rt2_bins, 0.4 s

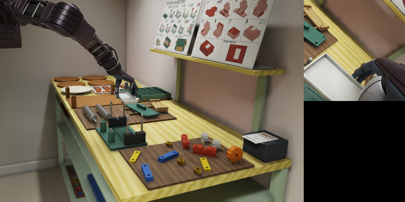R 405 -388 187, 0 0 -100, 94 -34 0, 53, tips 14 7 105, 20 72 106, 5 72 105, -9 36 47, -18 35 43. Base. Camera -346 -1313 486, 68 69 -26, 72 -69 3

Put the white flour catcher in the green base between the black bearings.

0 125 124 62 128 128 129 134 128 128 128 128 128 128 128 128 128 128 128 128 128 128 128 128 128 128
